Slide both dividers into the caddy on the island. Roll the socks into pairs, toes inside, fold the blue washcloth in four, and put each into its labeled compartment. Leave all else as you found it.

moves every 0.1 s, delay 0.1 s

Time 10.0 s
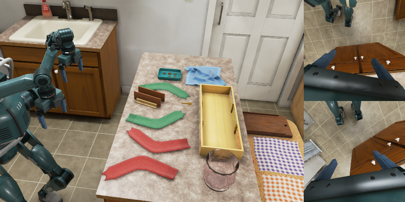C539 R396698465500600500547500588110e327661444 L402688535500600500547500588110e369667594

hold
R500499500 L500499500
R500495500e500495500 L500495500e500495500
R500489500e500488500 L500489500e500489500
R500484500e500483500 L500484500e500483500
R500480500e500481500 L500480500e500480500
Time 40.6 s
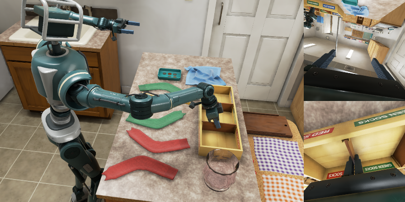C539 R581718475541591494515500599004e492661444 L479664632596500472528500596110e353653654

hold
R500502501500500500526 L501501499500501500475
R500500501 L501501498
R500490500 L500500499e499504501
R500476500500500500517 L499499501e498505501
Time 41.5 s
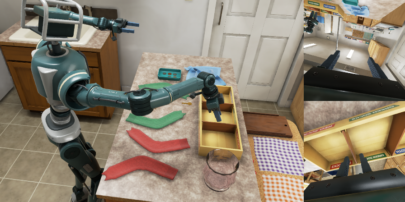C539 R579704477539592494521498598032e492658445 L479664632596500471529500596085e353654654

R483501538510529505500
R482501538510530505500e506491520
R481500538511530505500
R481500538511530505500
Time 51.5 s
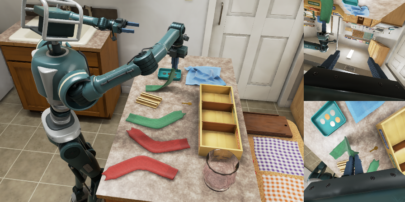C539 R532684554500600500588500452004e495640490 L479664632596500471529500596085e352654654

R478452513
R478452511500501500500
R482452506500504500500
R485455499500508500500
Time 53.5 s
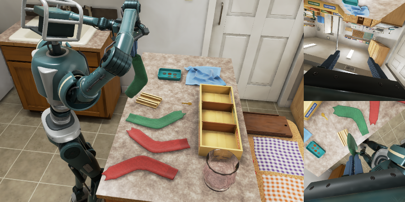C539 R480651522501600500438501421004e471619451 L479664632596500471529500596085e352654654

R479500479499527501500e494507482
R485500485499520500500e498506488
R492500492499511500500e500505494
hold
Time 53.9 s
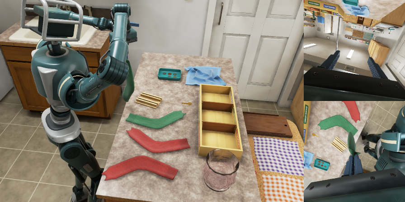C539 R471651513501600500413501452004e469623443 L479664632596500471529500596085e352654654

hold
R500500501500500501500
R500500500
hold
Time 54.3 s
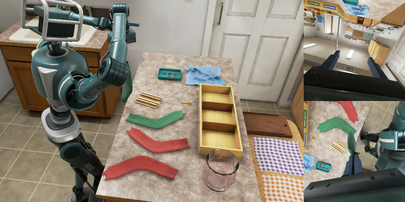C539 R470651512500600500411500454004e469623443 L479664632596500471529500596085e352654654

hold
hold
B499497497
B495491488
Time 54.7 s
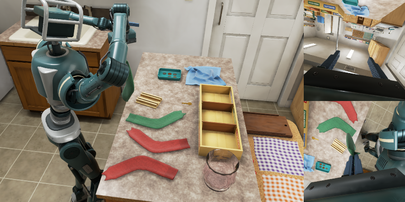C539 R470651512500600500411500455004e469623443 L479664632596500471529500596085e352654654

B489483478
B485476469
B483472465
B484472466
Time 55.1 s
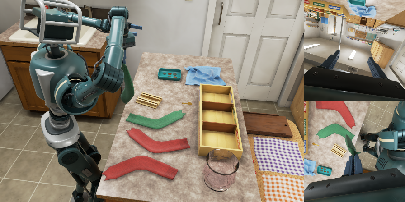C539 R469650500500600500408499460004e464623431 L485664619594500466534500594085e360654648

B486477471
B491484480
B496493491
hold
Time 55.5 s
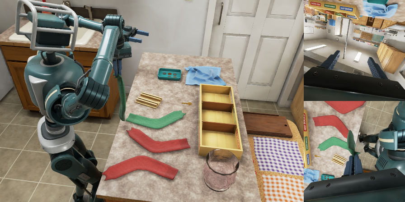C539 R467651480500600500405500468004e456623412 L493664597591500458542500591085e371654638

hold
hold
hold
hold
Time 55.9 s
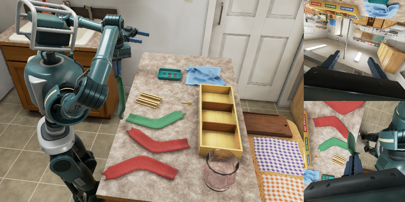C539 R466650481500600500405500468004e455623412 L493664598591500458542500591085e371654638

hold
R500500501
hold
hold
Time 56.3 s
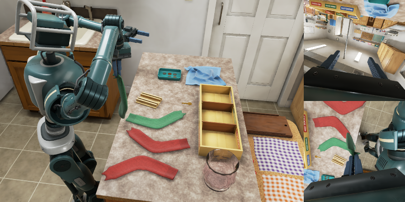C539 R467651481500600500405500468004e455623412 L493664598591500458542500591085e371654638

hold
hold
hold
hold
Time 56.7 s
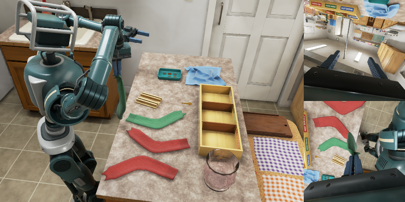C539 R467651481500600500405500468004e455623412 L493664597591500458542500591085e371654638

hold
hold
R500507500
R501515499
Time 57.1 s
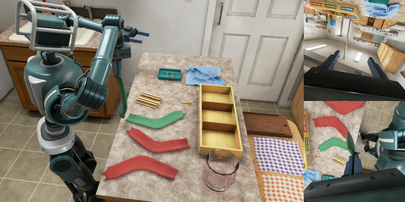C539 R466651481500600500405500468004e455623412 L493664597591500458542500591085e371654638

R502518499
R502516499
R500510500
hold
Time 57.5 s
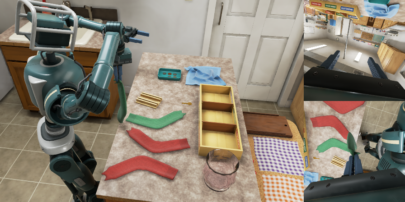C539 R467657480500600500405500468004e457626410 L493664597591500458542500591085e371654638

hold
hold
hold
hold
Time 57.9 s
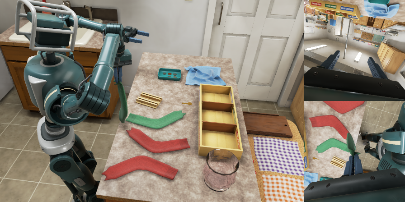C539 R467658480500600500405500468004e457626410 L493664597591500458542500591085e371654638

hold
hold
hold
hold
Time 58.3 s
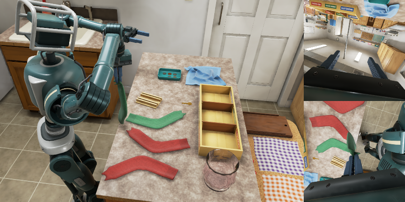C539 R467658480500600500405500468004e457626410 L493664597591500458542500591085e371654638

hold
hold
hold
hold
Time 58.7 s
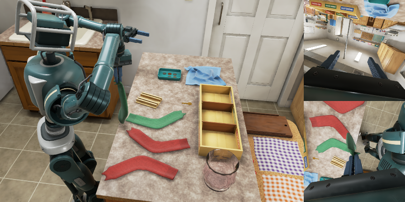C539 R467658480500600500405500468004e457626410 L493664597591500458542500591085e371654638

hold
hold
hold
hold
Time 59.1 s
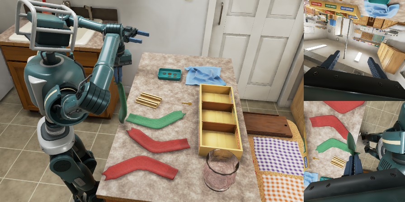C539 R467658480500600500405500468004e457626410 L493664597591500458542500591085e371654638

hold
hold
R508509502
R517519506
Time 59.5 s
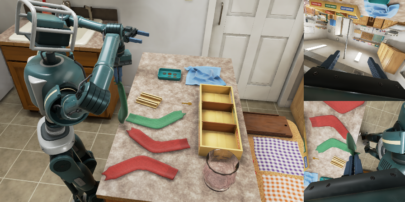C539 R467658480500600500405500468004e457626410 L493664597591500458542500591085e371654638

R527524509500499499500
R535524512501498499500
R540521514501497498500e515502513
R543518515501497498500
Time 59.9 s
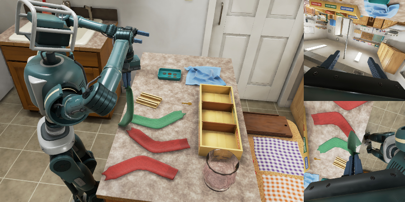C539 R478667484500600500406500467004e462629412 L493664597591500458542500591085e371654638

R544519515501497498500
R543522515501498498500
R541526514500498497500
R539528514500497497500
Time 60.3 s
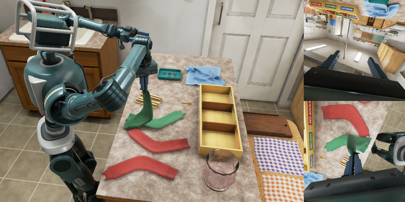C539 R496676490502600501407503463004e470630420 L493664597591500458542500591085e371654638

R538531513501497497500
R536533513501497497500e515509516
R533536512501496497500e514510516
R532537511501495496500
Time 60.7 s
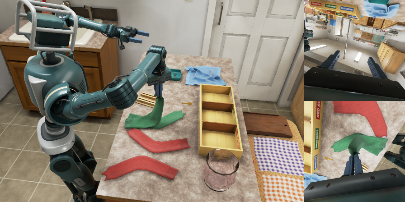C539 R512689496506600502409506459004e477634427 L493664597591500458542500591085e371654638

R531538511501495496500
R530538511501495496500
R528537510501495497500
R526534509501496497500
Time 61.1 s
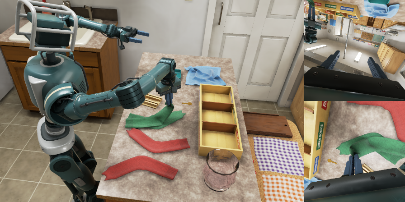C539 R525705500510599503413510452004e484640434 L493664597591500458542500591085e371654638

R520528507
R515521505
R512517504501500499500
R510515504501500499522
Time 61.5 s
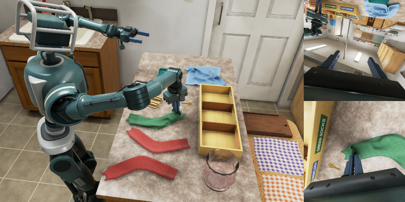C539 R534718503512599504415513449004e489647439 L493664597591500458542500591085e371654638

R506510502
hold
hold
hold
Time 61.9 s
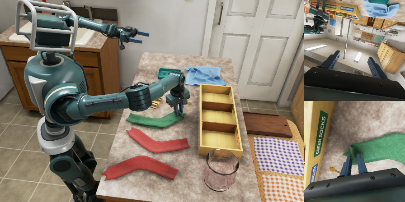C539 R537722504513599505415514449023e490649441 L493664597591500458542500591085e371654638

R500500500
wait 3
R500489500
R500478500
R500469500
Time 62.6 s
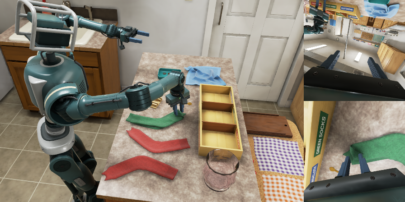C539 R537721504513599505415514449026e490649441 L493664597591500458542500591085e371654638

R496468499499500500532e493484499
R481476492499502502500e491484489
R464487485499504504500e488488477
R455496480499505505500e487492472
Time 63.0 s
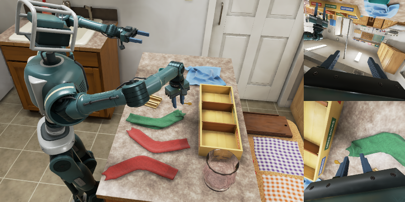C539 R534708503512599504414513450038e487643439 L493664598591500458542500591085e371654638

R453500479498505506500
R453500479498505506500
R454500480499505506500
R462500483499504505500
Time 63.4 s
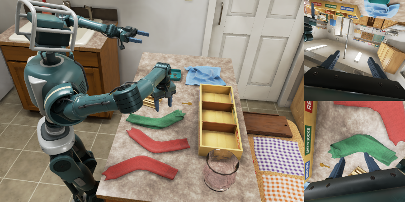C539 R514707495505600501410505456058e481640427 L493664597591500457543500591085e371654638

R472501488499503504500
R485501494
R495501498499501501500
R500500500
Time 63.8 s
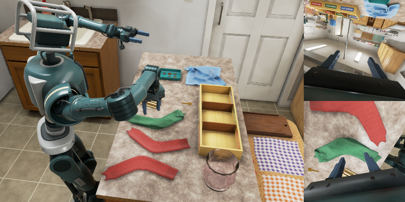C539 R502707489500600500408501460058e477641419 L493664597591500457543500591085e371654638

hold
hold
hold
R501509500500501500500
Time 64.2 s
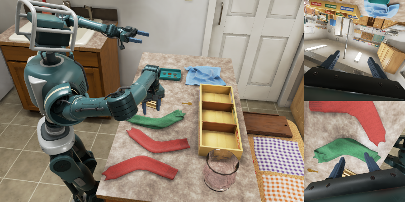C539 R502707489500600500408500461058e477641420 L493664597591500458542500591085e371654638

R501519500500502500500
R501528500500503500500e508516499
R502532500500503500500
R501530499500502500500
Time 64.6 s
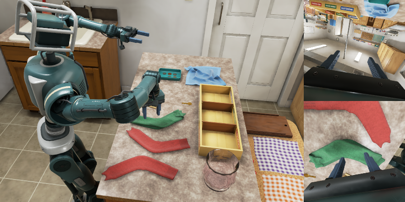C539 R502716490500600500407500464058e479644420 L493664597591500458542500591085e371654638

R500523500
R500517500
R500512500
R500506500e502507498
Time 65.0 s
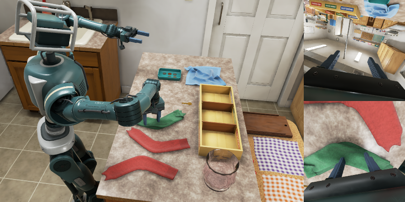C539 R503725489500600500406500465058e482649421 L493664597591500458542500591085e371654638

R500505500500500500490e501505497
R500505500500500501490
R500504500500500501490
R500504499500501500490
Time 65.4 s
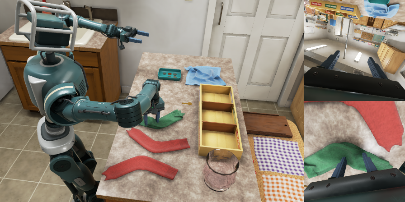C539 R503725490500600500406500465049e482650421 L493664597591500458542500591085e371654638

R500504499500501500490
R500504499500500501490
R500505499500500501490
R500504499500500500490
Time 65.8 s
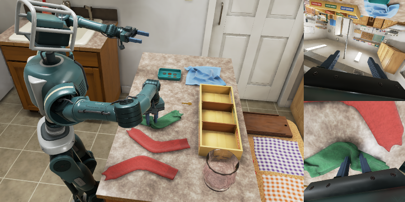C539 R503725490500600500406500465028e482650420 L493664597591500458542500591085e371654638

R500504499499500500490
R500505499499500501490
R500505499500500501491
R500504498500500500494
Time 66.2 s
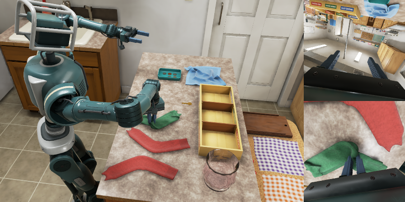C539 R503725490500600500406500465011e482650421 L493664597591500458542500591085e371654638

R500504498500500500494
hold
hold
hold
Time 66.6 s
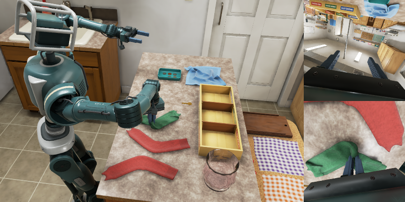C539 R503725490501600501406501465007e482650420 L493664597591500458542500591085e371654638

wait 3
R500493499 L503500491501502500500
R500481499 L505499480501505500500e512500500
R501469500 L507498465501508500500
R500463500 L508499453502511500500
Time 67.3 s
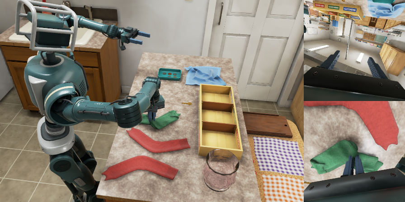C539 R503720489500600500406500465007e481649420 L494664592588500453547499588085e373654638

R500461501 L508500442501514500500
R501461503499499499500 L506501437500515500500
R502460508499498497500e495480509 L503502438500514500500
R502458513498497496500 L500502443499513500500e533497492
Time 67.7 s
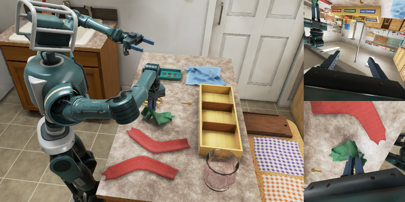C539 R503703490502600500407501464007e479644419 L497664567577501437563498577085e387652636

R503457518497495494500 L498502456498510501500e526496492
R504456522497494492500 L498502471499507500500e517499495
R504456525497493490500 L498502487500504500500e508501498
R504456526497493490500 L499500496e502501500
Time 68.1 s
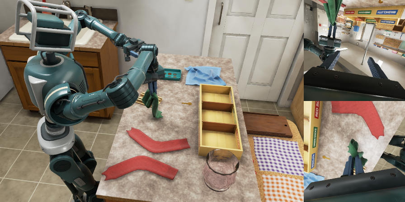C539 R505685498512599497410509457007e477634427 L496665550568500427573499568085e398651633

R504456526498493491500
R505455525498493491500
R505455525497493490500
R505456526497493490500
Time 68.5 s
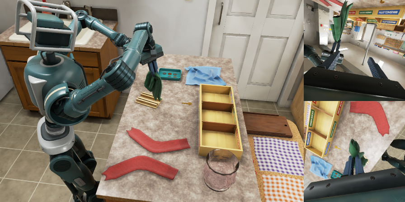C539 R506665509526596495417519448007e474624439 L496664550568500426574500568085e399651633

R504456526497493490500
R505456525497493490500
R505455525497493490500
R504457525498493491500
